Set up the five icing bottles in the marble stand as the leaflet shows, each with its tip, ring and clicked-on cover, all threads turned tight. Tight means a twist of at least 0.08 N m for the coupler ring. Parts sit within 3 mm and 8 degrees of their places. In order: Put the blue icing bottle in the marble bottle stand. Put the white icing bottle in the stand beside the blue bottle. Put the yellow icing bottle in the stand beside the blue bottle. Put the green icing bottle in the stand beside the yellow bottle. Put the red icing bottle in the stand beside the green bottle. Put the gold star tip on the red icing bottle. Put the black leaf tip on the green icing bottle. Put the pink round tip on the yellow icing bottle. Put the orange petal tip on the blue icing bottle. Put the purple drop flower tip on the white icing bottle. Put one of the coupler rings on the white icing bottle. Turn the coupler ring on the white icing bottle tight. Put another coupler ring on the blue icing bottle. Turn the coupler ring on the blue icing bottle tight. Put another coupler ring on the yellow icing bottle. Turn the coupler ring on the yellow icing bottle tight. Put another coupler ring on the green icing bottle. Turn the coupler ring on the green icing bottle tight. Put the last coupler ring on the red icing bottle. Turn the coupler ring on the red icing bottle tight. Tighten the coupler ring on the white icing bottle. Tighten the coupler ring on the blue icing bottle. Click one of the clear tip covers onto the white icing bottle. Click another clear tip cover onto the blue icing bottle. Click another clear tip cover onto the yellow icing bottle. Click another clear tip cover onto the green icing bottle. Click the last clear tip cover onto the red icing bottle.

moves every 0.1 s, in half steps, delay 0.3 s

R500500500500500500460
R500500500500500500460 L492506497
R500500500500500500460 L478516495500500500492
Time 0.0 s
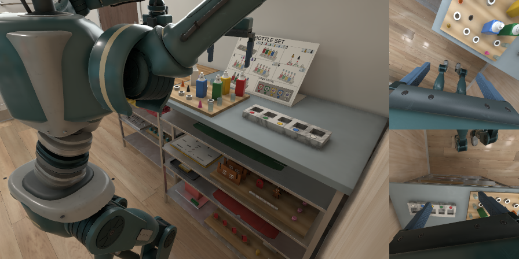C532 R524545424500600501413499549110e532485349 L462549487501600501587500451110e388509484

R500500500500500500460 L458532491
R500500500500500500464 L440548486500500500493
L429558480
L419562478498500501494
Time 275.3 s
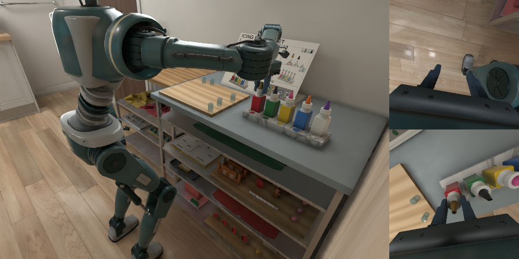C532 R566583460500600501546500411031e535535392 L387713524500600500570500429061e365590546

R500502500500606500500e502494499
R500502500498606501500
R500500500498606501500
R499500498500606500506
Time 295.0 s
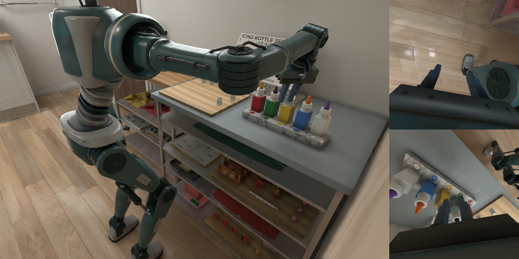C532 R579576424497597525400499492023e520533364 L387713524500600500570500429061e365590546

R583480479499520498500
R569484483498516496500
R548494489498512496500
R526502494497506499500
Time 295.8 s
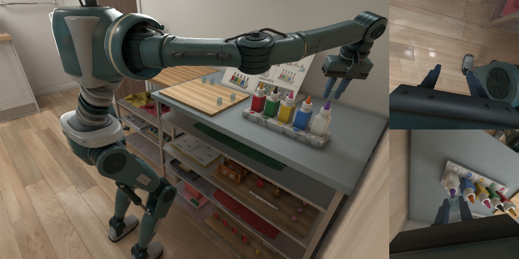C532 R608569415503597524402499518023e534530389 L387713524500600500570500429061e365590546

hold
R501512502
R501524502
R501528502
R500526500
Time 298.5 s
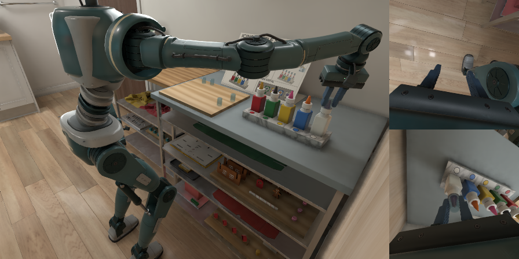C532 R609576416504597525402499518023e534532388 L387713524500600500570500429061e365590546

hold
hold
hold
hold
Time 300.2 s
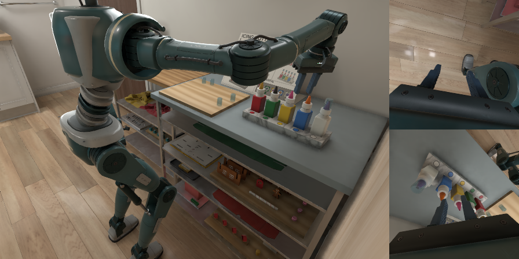C532 R587570427499598518401501489033e528532376 L387713524500600500570500429061e365590546

R409530560494462501500
R411530564495462498500e511500515
R417530568495464498500e518500525
R419530573495464498500e525504539
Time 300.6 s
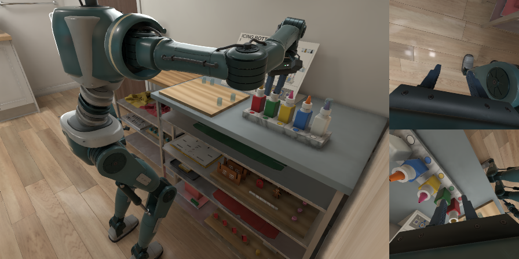C532 R566576438495599512408500462036e525534372 L387713524500600500570500429061e365590546

R426530577495464498500e528506551
R429528580496462497500e530506563
R431528579496464497500e529510571
R435528577496466495500e527508582
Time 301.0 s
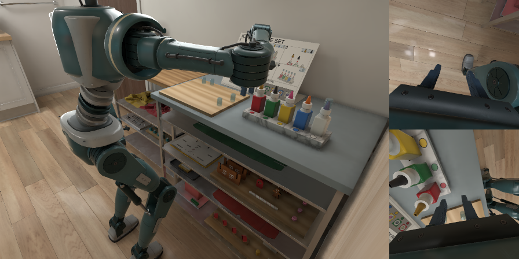C532 R548583454495600506422500438036e529534377 L387714524500600500570500429061e365590546

R445526570497470495500
R456522558498474496500
R470520536499484498500
R486518518500492500500
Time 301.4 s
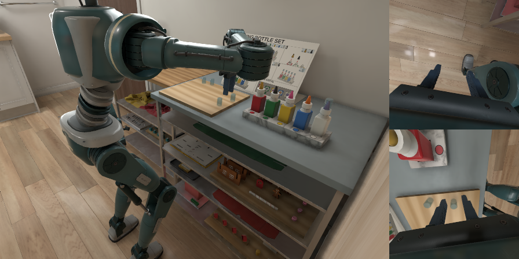C532 R533589471498600501441500419036e535536393 L387714524500600500570500429061e365590546

R494510505
hold
hold
hold
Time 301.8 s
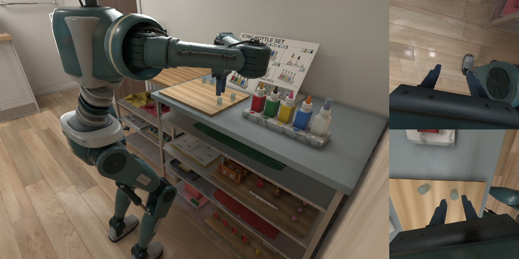C532 R528593478499600500450499413036e537538403 L387713524500600500570500429061e365590547

hold
R500512500
R500528500
R500540500
R498546501
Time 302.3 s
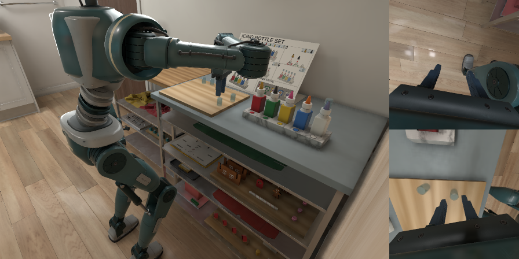C532 R528593478499600500450500413036e537538403 L387713524500600500570500429061e365590546

R497538499
R500524500
R500512500
hold
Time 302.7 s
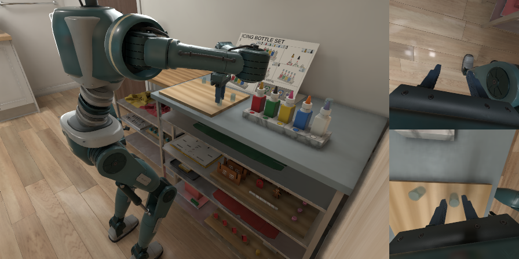C532 R527602478499600500450499413036e537541404 L387714524500600500570500429061e365590546

hold
R500498500500500500477
hold
hold
hold
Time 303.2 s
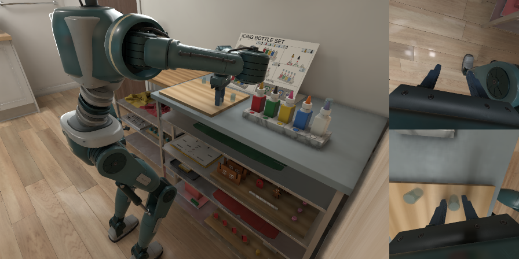C532 R527605478499600500450500413036e537542404 L387714524500600500570500429061e365590546

hold
hold
hold
hold
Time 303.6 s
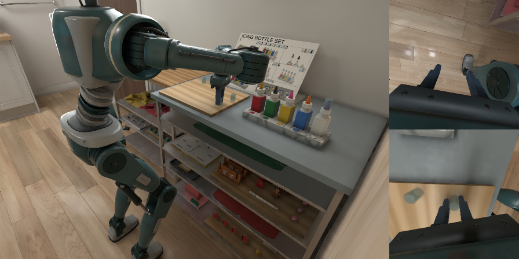C532 R528604478499600500450500413022e537542404 L387714524500600500570500429061e365590546

R500486500
R503472496
R517464483
R532462465
R546460447500498500500
R558460435
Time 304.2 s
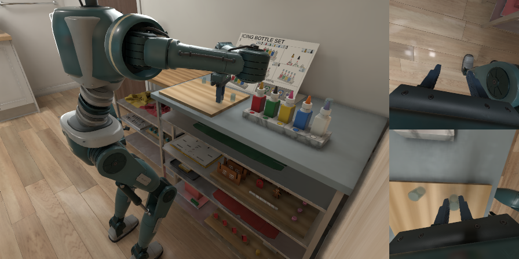C532 R528600477499600500450500413022e537541403 L387714524500600500570500429061e365590546

R564462428
R564464430
R567464431
R570464432
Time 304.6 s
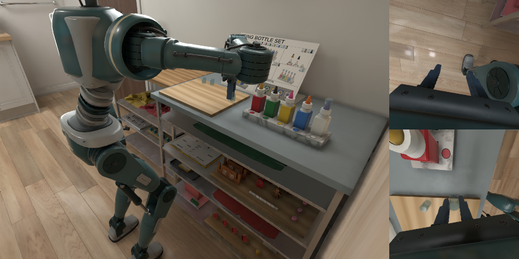C532 R539592465499600501451500413022e535538392 L387714524500600500570500429061e365590546

R570464436
R573462439e489486476
R577464444e495488489
R580464449e498492501
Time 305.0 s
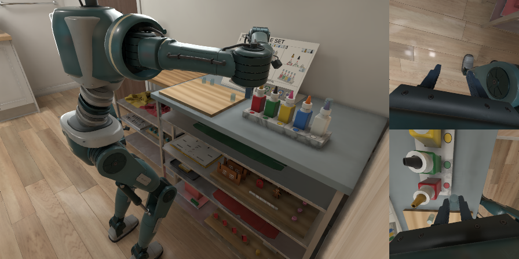C532 R554583450499600501451500413022e530535380 L387714524500600500570500429061e365590546

R585464456e504492514
R588464461
R587466464
R586468466499498498500
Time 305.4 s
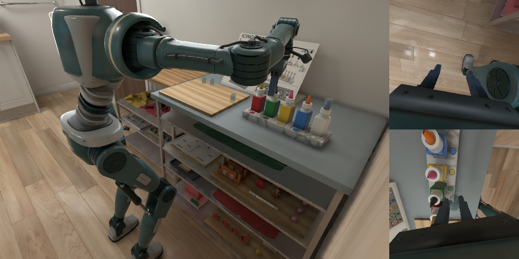C532 R572575437499600501451500413022e529533377 L387714524500600500570500429061e365590546

R577478471
R561490480
R539502488
R519512493
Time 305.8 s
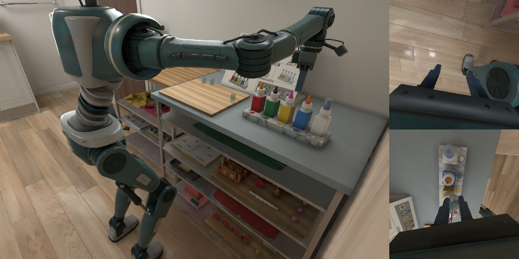C532 R590568429498600501452500412022e532531384 L387713524500600500570500429061e365590546

R508512498
R503506501499500498500
hold
hold
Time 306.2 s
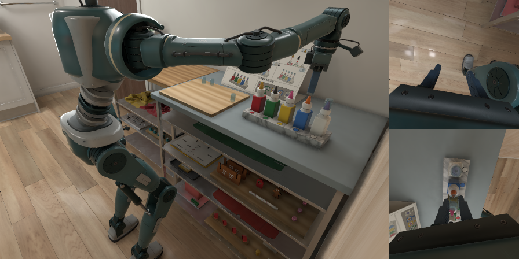C532 R598568427499600501452500412022e534530390 L387713524500600500570500429061e365590546

hold
R500512500
R501522502
R501528502
R498528501
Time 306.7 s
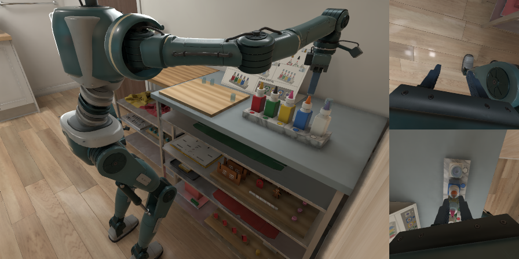C532 R598569427500600500452500412022e534530390 L387713524500600500570500429061e365590546

R498524501
R500518500
R500518500
R500518500
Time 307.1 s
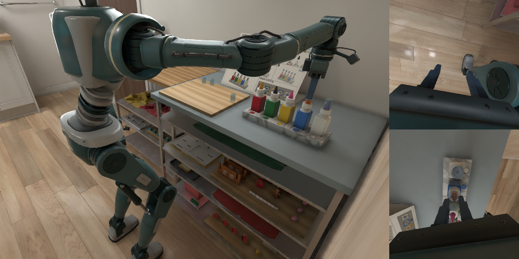C532 R598574427500600500452500412022e534532389 L387714524500600500570500429061e365590546

R502524499
R502530499
hold
R502526499
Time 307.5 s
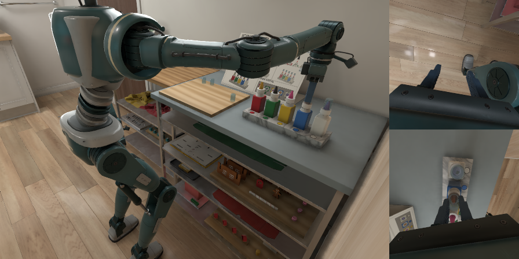C532 R598577427500600501452501412022e534533389 L387714524500600500570500429061e365590546

R502516499
R502504499
R502498499
R502492499
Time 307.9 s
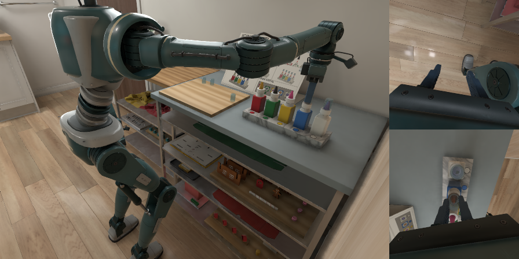C532 R598577427500600501452501412022e534533389 L387714524500600500570500429061e365591546

R500490500
hold
hold
hold
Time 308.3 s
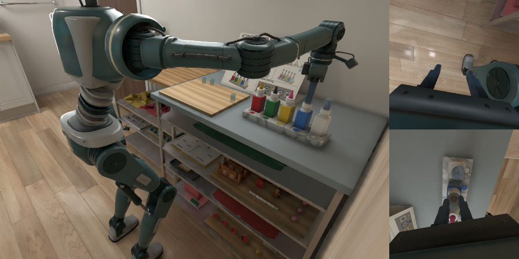C532 R598577427499600500452500412022e534533389 L387714524500600500570500429061e365590546

hold
R500504500
R500508500
R500506500
R500502500500500500511
hold
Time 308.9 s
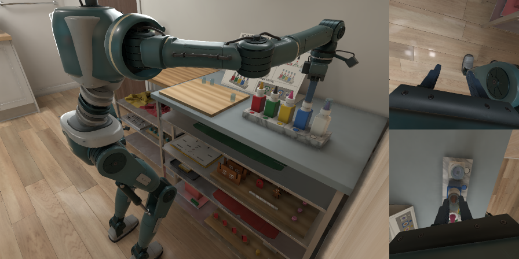C532 R598576427500600500452500412022e534532389 L387713524500600500570500429061e365590546

hold
hold
hold
hold
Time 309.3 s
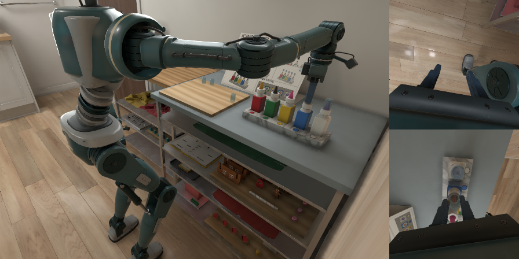C532 R598577427500600500452500412032e534533389 L387713524500600500570500429061e365590546

R500482500
R500464500
R498452505
R496452515
R489472543
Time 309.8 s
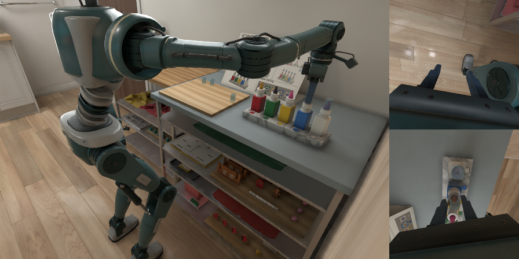C532 R598576427500600500452500412033e534532389 L387713524500600500570500429061e365590546

R482496570
R478514590
R473526599e509502542
R470532600500502500500
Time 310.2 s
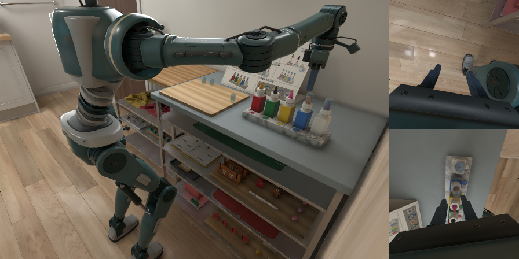C532 R597567431500600501452500412033e535530392 L387713524500600500570500429061e365590546

R467532599
R458534595
R449534590500500500503
R439534582
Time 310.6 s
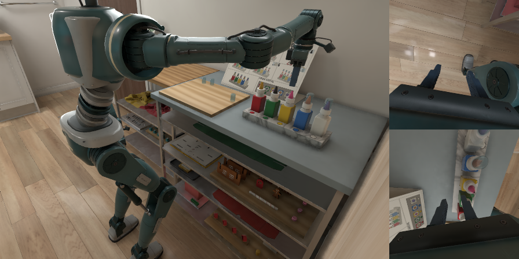C532 R591571452500600500452500413033e537530402 L387714524500600500570500429061e365591547

R428534573
R420532560
R409532551503500501500
R408532543
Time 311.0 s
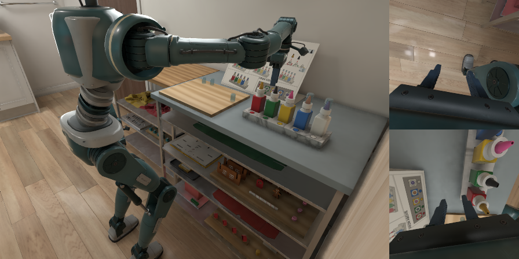C532 R580579473500600499451499413036e538533411 L387713524500600500570500429061e365590547

R407530537
R419526529
R432522525e500506513
R457520516e500500509
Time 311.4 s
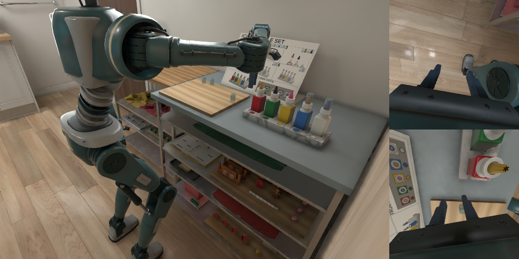C532 R560586485500600500451500413036e538537413 L387713524500600500570500429061e365590547

R479518508e500502504
R493510503e500504504
R498504501
hold
